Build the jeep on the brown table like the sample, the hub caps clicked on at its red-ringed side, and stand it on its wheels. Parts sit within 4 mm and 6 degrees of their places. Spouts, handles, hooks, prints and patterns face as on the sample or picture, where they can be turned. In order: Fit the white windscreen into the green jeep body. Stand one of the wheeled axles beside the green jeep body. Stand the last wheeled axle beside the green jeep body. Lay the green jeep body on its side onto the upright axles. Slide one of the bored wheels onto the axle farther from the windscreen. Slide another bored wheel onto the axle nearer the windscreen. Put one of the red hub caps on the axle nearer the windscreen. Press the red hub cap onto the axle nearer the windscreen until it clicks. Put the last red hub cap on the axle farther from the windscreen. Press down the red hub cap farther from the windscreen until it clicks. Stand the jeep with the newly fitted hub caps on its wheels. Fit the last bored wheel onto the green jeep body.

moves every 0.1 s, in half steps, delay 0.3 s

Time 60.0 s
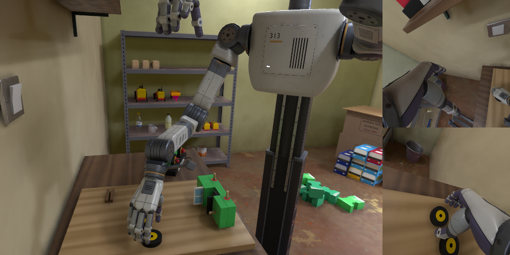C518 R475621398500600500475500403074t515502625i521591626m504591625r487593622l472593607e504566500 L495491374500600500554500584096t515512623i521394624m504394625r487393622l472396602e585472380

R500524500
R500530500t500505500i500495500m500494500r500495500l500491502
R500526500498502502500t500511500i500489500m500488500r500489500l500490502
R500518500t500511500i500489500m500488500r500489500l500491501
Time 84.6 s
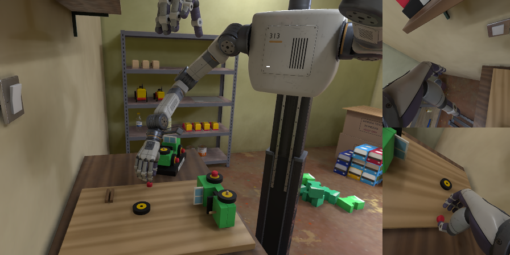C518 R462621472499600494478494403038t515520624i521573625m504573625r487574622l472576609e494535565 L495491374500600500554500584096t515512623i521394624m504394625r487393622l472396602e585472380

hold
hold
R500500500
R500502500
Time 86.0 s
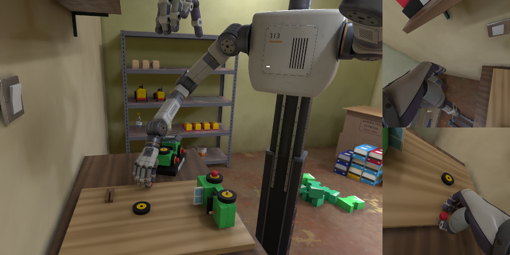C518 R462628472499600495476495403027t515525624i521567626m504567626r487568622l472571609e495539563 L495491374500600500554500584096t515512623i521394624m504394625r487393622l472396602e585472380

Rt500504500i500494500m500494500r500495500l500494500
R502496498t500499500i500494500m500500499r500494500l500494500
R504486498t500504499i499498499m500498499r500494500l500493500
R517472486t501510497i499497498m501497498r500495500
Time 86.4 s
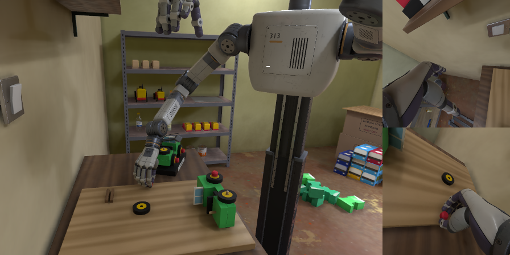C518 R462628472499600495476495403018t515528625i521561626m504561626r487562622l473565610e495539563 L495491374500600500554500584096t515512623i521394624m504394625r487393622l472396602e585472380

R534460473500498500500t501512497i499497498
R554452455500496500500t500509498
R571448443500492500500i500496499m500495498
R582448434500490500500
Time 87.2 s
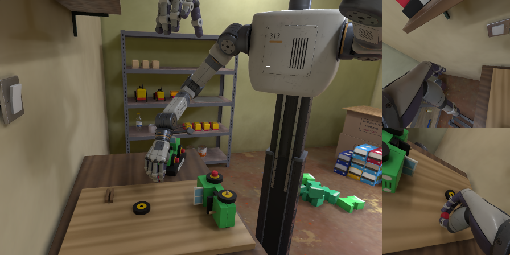C518 R476615461499600495481495402014t516530624i521557625m504561626r487554622l472556610e502545563 L495491374500600500554500584096t515512623i521394624m504394625r487393622l472396602e585472380

R590460430500490498500
R588462430500490498500
R590462430500490500500
R590466428500490500500
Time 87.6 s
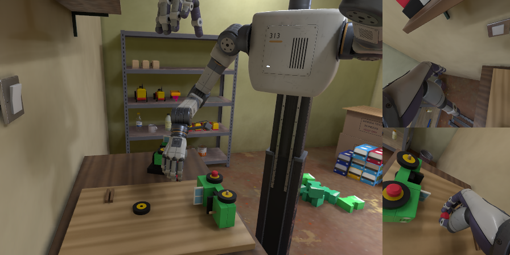C518 R495605445499600495488495401014t516530624i521557625m504561626r487554622l472556610e510558551 L495491374500600500554500584096t515512623i521394624m504394625r487393622l472396602e585472380

R592468427500490500500
R586474432500490500500
R579480439498490498500
R560492454498492498500
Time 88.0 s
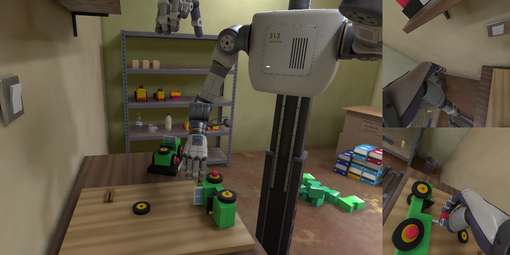C518 R511599433500600495494495400014t516530624i521557625m504561626r487554622l472556610e515565540 L494491374500600500554500584096t515512623i521394624m504394625r487393622l472396602e585472380

R539502470500494500500
R521508486
R507504493500498500500
hold
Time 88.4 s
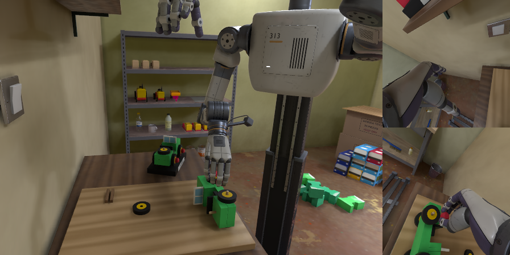C518 R526595421500600494500494400014t516530624i521557625m504561626r487554622l472556610e521571526 L495491374500600500554500584096t515512623i521394624m504394625r487393622l472396602e585472380

Rt499508498i500498499m500494498
hold
R500502502
R505502506
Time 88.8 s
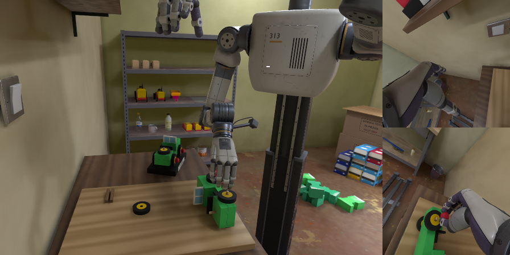C518 R529596419500600495502495400014t516530624i521557625m504561626r487554622l472556610e522572524 L495491374500600500554500584096t515512623i521394624m504394625r487393622l472396602e585472380

R509504507498500498500
R513504509
R513506509498500498500
R509508507
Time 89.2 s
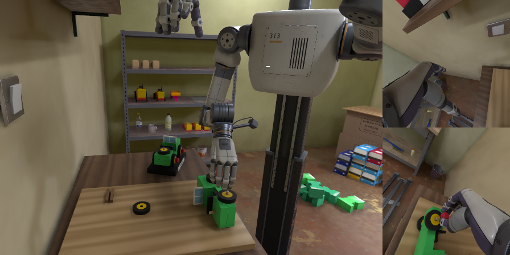C518 R530596419500600495502495400014t515530624i521557625m503561626r487554622l472556610e522572525 L495491374500600500554500584096t515512623i521394624m504394625r487393622l472396602e585472380

R504512504
R500516500
R500518500
R498516500
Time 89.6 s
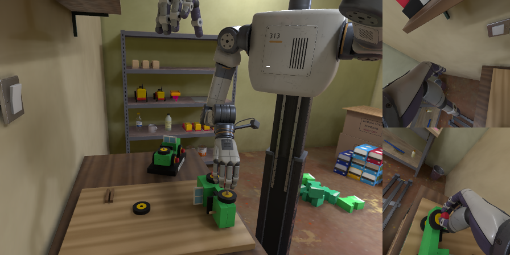C518 R532597421501600493502493400014t515530624i521557625m503561626r487554622l472556610e524571527 L495491374500600500554500584096t515512623i521394624m504394625r487393622l472396602e585472380

R500512500
R500508500t498508498i500497500m501494498r500499500l500499500
hold
hold
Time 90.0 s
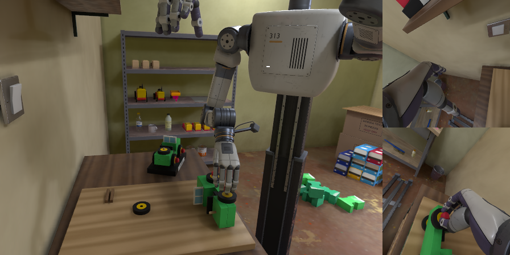C518 R532600421501600493502493400013t515531624i521556624m503561626r487554622l472556610e524571528 L495491374500600500554500584096t515512623i521394624m504394625r487393622l472396602e585472380

Ri500500499m501492496
hold
Rt500503499i500501500m500496498
Rt500501500i500500501m500500501
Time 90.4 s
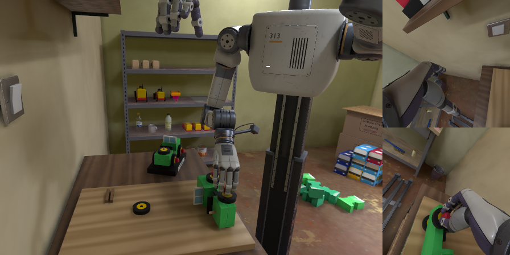C518 R532601421501600493502493400011t515532624i521554625m504561626r487553622l472555610e524571528 L495491374500600500554500584096t515512623i521394624m504394625r487393622l472396602e585472380

Rt500498500i500502501m500503501r500502500l500502500
Rt500496500i500504500m500504500r500505500l500505500
Rt500490500i500515500m500510499r500517500l500516500
Rt500489500i500516501m500511499r500514500l499517500
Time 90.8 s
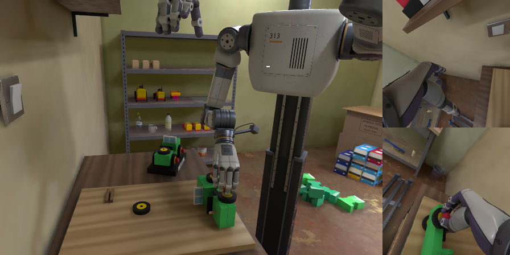C518 R532601421501600493502493400013t515531624i521555625m504562627r487553622l472555610e524571528 L495491374500600500554500584096t515512623i521394624m504394625r487393622l472396602e585472380

Rt500494500m500507499l500513500
Rr500507500l501507499
hold
R500498500
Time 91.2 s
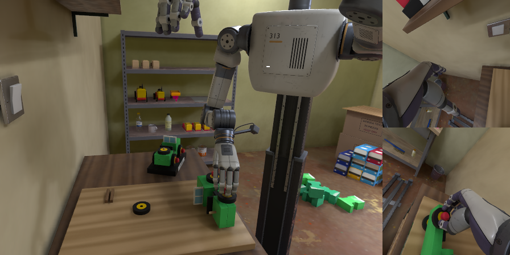C518 R532601421501600493502493400035t515521624i521570625m504573626r487568622l472571610e524571528 L495491374500600500554500584096t515512623i521394624m504394625r487393622l472396602e585472380

R500488500
R500476498
R497470490
R494474482
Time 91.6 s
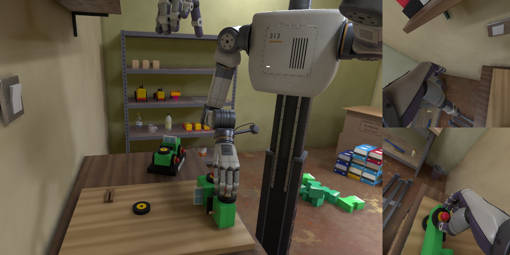C518 R532601421501600494502494400037t515521624i521572626m504573625r487573622l473576609e524571528 L495491374500600500554500584096t515512623i521394624m504394625r487393622l472396602e585472380

R491482473
R491492469
R493500472
R496506482
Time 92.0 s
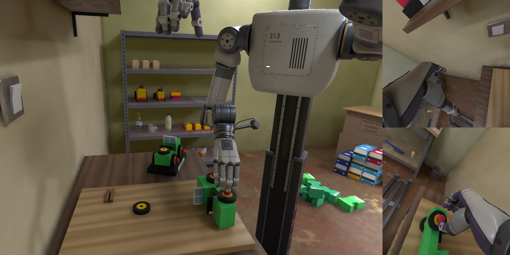C518 R531596419501600493502493400037t515521624i521572626m504573625r487573622l473576609e523572524 L495491374500600500554500584096t515512623i521394624m504394625r487393622l472396602e585472380

R499510494
R500514500e509500505
R500516502e509500507
R500518502e507500507
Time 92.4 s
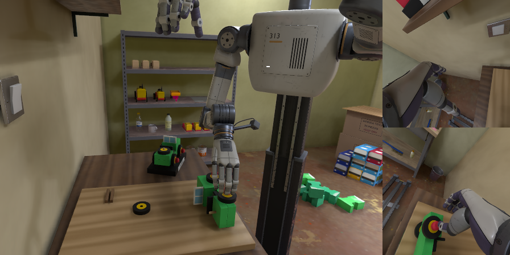C518 R530596414501600494502494400037t515521624i521572626m504573625r487574622l473576609e522572520 L495491374500600500554500584096t515512623i521394624m504394625r487393622l472396602e585472380

R500522502
R498528500
R498526500
R498526500t500500501
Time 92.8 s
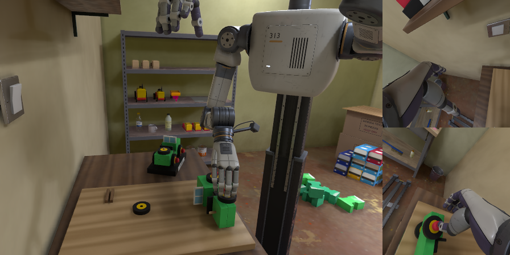C518 R530597414501600493502493400037t515521624i521572626m504573625r487574622l473576609e523572520 L495491374500600500554500584096t515512623i521394624m504394625r487393622l472396602e585472380

Rt500499502
hold
hold
R498520500
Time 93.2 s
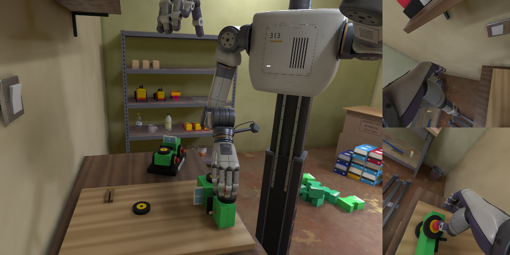C518 R530598414501600494502494400036t515521623i521572626m504573625r487574622l473576609e523572520 L495491375500600500554500584096t515512623i521394624m504394625r487393622l472396602e585472380

R498512500
R498500500t500498501
R498490500t500492501i500506500m500505500r500505500l500505500
R498488500499498494500t500478500i500518500m500517500r500517500l500513500
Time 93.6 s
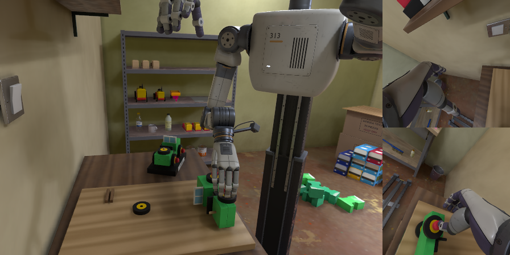C518 R530598414501600494502494400036t515522625i521572626m504573625r487574622l473576609e523573520 L495491375500600500554500584096t515512623i521394624m504394625r487393622l472396602e585472380

R496488500503496486500t500472499i500524500m500522501r501521501l500521497
R490492499506492475500t500479499m500521500r500518500
R480496496509490467500i500512499r500513499
R469502495513488463500t500498499l499505498
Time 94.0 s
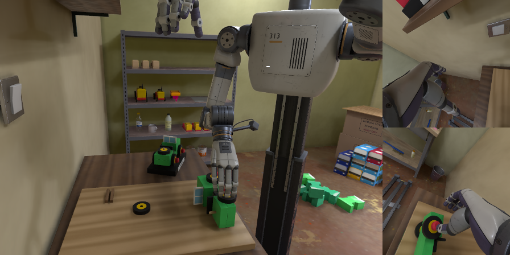C518 R530596414506600495503495400072t515502626i521589626m504588626r487589623l473590609e521572519 L495491374500600500554500584096t515512623i521394624m504394625r487393622l472396602e585472380

R463506493512488461500
R459512494512488461500
R459518494510490461500
R455526492511490463500
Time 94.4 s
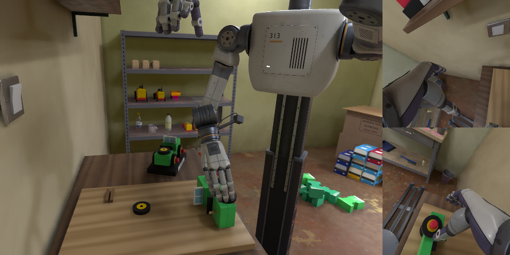C518 R526596414526597503509500400093t515493624i521600625m504600626r487601622l472599605e515571516 L495491374500600500554500584096t515512623i521394624m504394625r487393622l472396602e585472380

R455532492513488463500
R457536492512488461500
R463540493512490461500
R469540495512490461500
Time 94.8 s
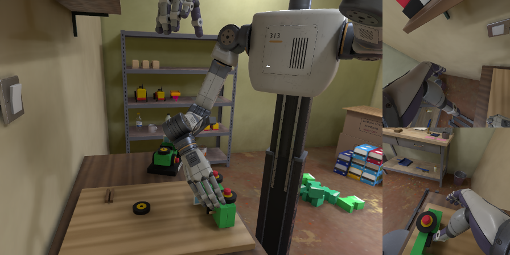C518 R518600413552584515519506402093t515492624i521601625m504600626r487601622l472600605e506568507 L495491374500600500554500584096t515512623i521394624m504394625r487393622l472396602e585472380

R478538496513488463500
R486534497511488463500
R494532499513488463500
R502528498513490463500
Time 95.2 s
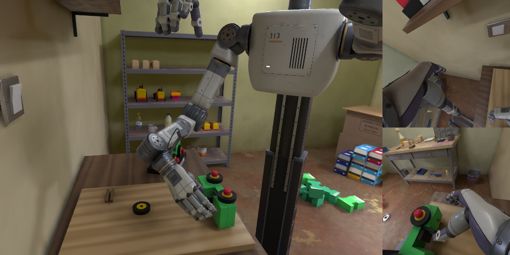C518 R512607412571565526528507404093t515492624i521601625m504600626r487601622l472600605e502565495 L495491374500600500554500584096t515512623i521394624m504394625r487393622l472396602e585472380

R506522497513490465500
R506518499509490471500
R504510502506492479500
R502506502505496489500
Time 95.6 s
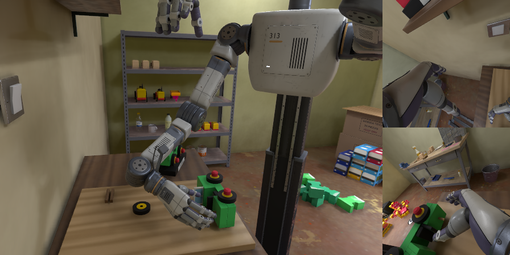C518 R512611412582545535536506407093t515492624i521601625m504600625r487601622l472600605e501561484 L494491374500600500554500584096t515512623i521394624m504394625r487393622l472396602e585472380

hold
hold
hold
hold
